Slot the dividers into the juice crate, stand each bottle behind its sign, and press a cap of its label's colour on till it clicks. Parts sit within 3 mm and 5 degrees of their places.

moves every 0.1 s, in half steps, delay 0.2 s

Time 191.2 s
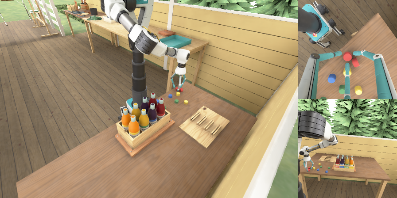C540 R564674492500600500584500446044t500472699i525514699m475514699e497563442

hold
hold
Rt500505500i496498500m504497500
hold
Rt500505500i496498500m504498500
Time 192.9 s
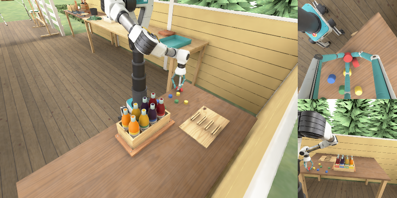C540 R564672491500600500584500446025t500483698i517511699m483510699e497561441

R467424454499502502500e463442448
R455412437499504502500e445434437
R447406427500506500500e432428433
R444404421500508500500
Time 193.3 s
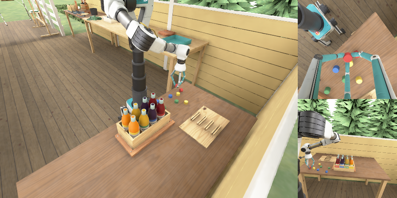C540 R559660485500600500584499445025t500483698i517511699m483510699e492553433

R440406419500508500500
R438408415499510502500
R438412412499510502500
R435420410499512502500
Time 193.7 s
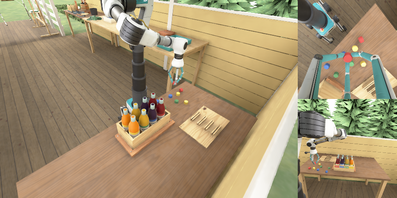C540 R550645471501600500581499441025t500483698i517511699m483510699e478541422

R433424406498512499500e396436463
R429432404498512499500
R429436401498512499500m526485488
R427444400499514502500
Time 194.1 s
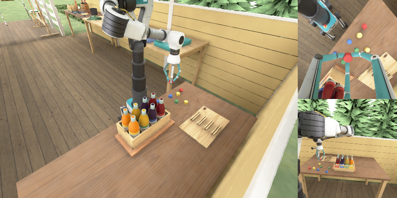C540 R539632455502600499577498436025t500483698i517511699m483510699e460531416

R425450396497514500500
R425456393497514500500
R423460392498512499500
R424464394500510500500e391472507
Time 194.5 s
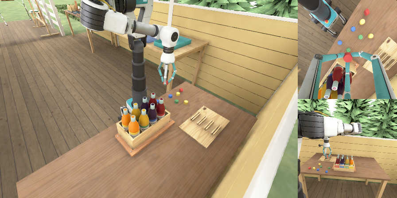C540 R526624437502600498572497430025t500483698i517510699m484510699e441525413

R424466394500510500500e397474512
R431470402e413478513
R440476416
R457490441497502500500
